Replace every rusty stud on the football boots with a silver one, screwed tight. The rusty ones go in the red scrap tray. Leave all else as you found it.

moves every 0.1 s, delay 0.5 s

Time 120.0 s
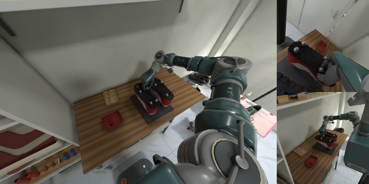C549 R518624363500600500420500440015t515526625i515568625m507544565r490541558l478541553e584556320 E470549

R500499498501440499500m500500502r500500502l501500501e475482507
R501499498501441499500m500500502
R501498498501441499500m500501502e492481501
R501500498500441499500l500499501
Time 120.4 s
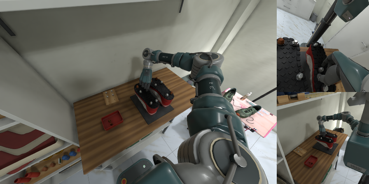C549 R518624363499600500489500401015t515526625i515568625m506543570r490540563l478540558e568557329 E470549

R501500499501441499500
R501500498501441500500
R501499498500441500500
R501499498500441500500e528492488
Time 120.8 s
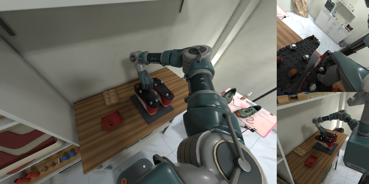C549 R518623362499600500566500425014t515526625i515568625m506543573r490540566l479540559e559551332 E470549

R501500499500442499500
R500500498500445500500
R499500498500464500500
hold
